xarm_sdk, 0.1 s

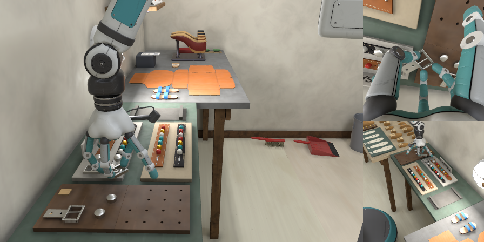R 552 317 55, 1 1 -100, 26 96 1, 37, tips 0 -24 146, 99 -32 140, 16 22 146, -16 23 147, -105 -34 136. Base. Camera 134 798 437, 41 -82 -40, -90 -44 -1
arm.set_servo_cartesian([551.9, 316.7, 54.9, 179.6, 0.2, 164.7])
arm.set_gripper_position(197)
arm.move_thumb(0.0, -24.1, 145.9)
arm.move_index(99.0, -32.2, 139.9)
arm.move_middle(16.1, 22.2, 146.5)
arm.move_ring(-15.8, 22.5, 146.6)
arm.move_little(-105.0, -34.3, 136.2)
base.move(0.0, 0.0, 0.0)

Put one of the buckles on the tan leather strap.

arm.set_servo_cartesian([540.6, 298.1, 54.5, 179.9, 0.0, 152.7])
arm.set_gripper_position(118)
arm.move_thumb(0.0, -2.1, 133.0)
arm.move_index(97.5, -31.7, 140.7)
arm.move_middle(3.1, 5.1, 135.5)
arm.move_ring(-3.8, 4.5, 135.6)
arm.move_little(-105.1, -34.5, 136.3)
base.move(-0.1, -0.2, 0.0)
